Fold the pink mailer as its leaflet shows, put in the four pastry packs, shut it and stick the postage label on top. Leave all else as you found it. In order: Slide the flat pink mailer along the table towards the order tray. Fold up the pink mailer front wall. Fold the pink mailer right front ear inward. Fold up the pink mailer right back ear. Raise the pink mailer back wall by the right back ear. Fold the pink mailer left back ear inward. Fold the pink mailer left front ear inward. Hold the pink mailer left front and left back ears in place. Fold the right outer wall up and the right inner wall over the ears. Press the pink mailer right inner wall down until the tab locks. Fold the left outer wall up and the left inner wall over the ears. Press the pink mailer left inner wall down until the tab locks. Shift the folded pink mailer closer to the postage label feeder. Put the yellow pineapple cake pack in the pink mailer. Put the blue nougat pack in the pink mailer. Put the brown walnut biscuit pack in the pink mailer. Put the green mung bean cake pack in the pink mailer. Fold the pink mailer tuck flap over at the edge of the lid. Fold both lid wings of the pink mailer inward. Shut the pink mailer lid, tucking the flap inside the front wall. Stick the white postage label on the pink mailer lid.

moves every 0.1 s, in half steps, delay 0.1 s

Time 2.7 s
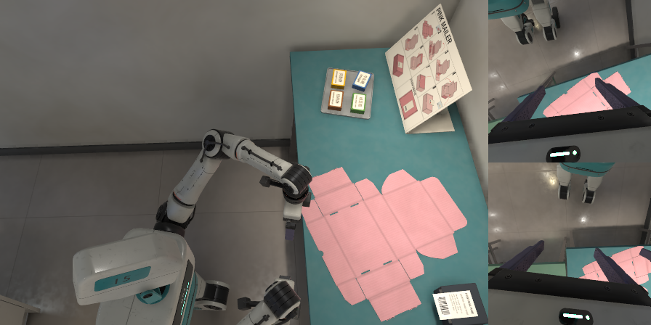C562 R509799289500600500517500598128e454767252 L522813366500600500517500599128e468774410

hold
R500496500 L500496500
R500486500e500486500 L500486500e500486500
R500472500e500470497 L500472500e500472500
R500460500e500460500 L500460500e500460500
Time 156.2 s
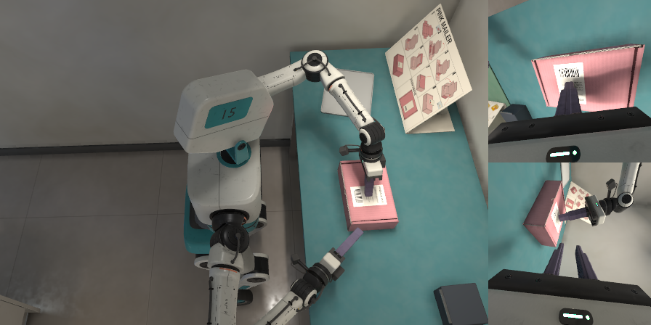C562 R573823356569517570516402508030e472788263 L589843397510594466496534594000e545775485

L456506497
L472520498
L487522499
L496514502
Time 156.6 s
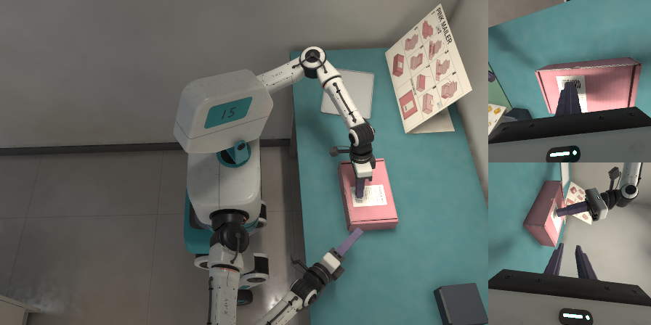C562 R573823356569517571516402508030e472788263 L583845397511594466496534594000e544775487

hold
hold
R500498494500500500507 L499480501501500501513
R501496487500500500515 L498456509501500501529
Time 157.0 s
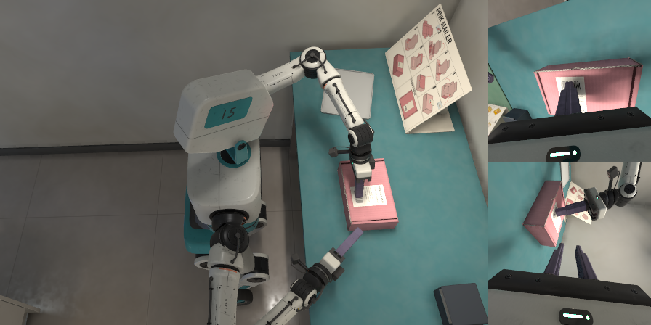C562 R573823355569517571516402508030e471788263 L583844397510594467496534594000e544774487

R501492482 L497436535e480470531
R500488476500500500523 L496436570500500500540e467472556
R502486469 L495444594500500500520e459482571
R501484463500500500505 L496454602500502500518e453494577
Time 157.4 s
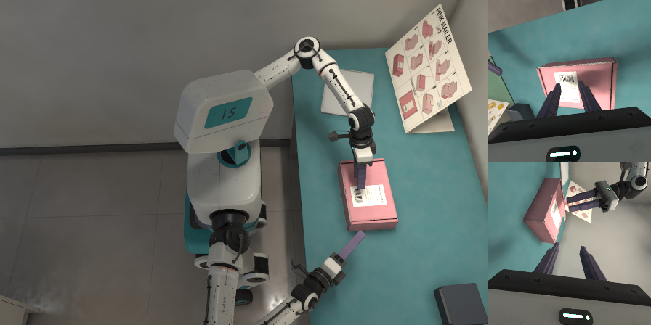C562 R574820350569517570516402508053e469783263 L582831410511594467496534594045e537769498

R503482459 L494458604e452500573
R501482460 L493460605501500501508e449500567
R503486465 L493460605
R502488472 L494462601
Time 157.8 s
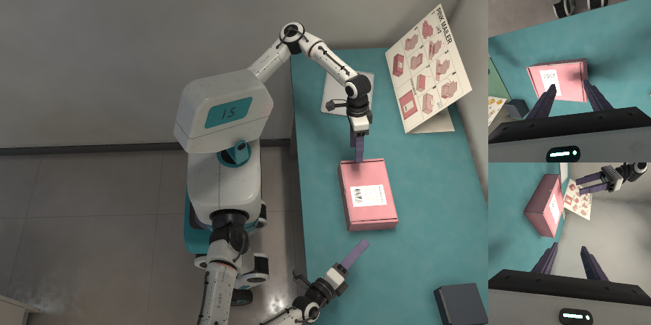C562 R574817342569517570516402508058e465775265 L580822433511594466497534594070e526769513

R501490479 L496468584
R501494484500500500503 L498478561
L498488531
hold
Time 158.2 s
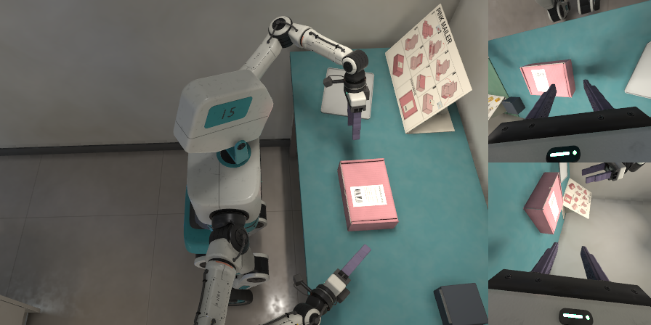C562 R574815338569517571516402508058e464773266 L579817446510594466497534594070e519771519

hold
hold
hold
hold
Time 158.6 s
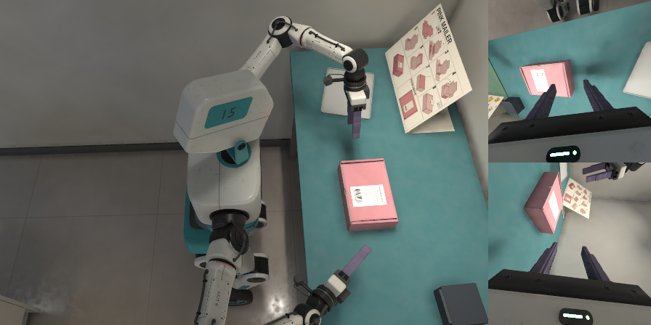C562 R574815338569517571516402508061e464773266 L579817446510594467497534594070e520771519

hold
hold
L501500501
hold
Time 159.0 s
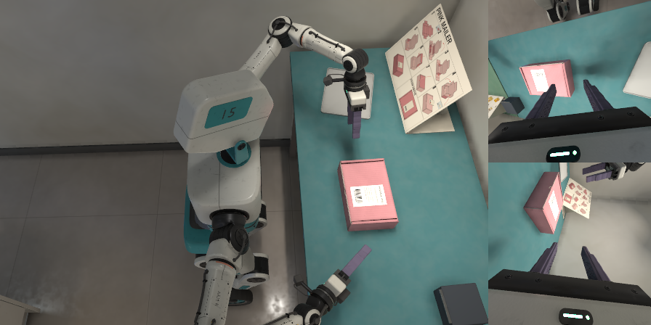C562 R574815338569517571516402508061e464773266 L579816446510594467496534594070e520771519

hold
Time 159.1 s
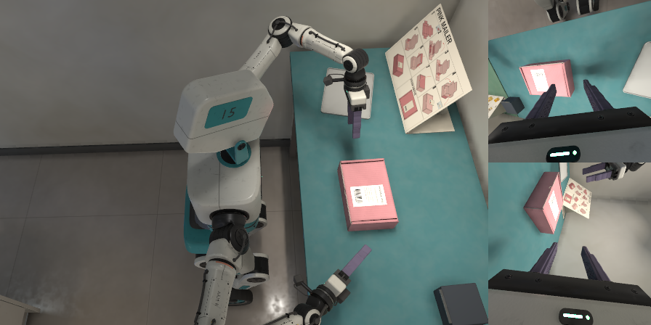C562 R574815338569517571516402508061e464773266 L579816446510594467496534594070e520771519

hold
hold
hold
hold
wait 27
done
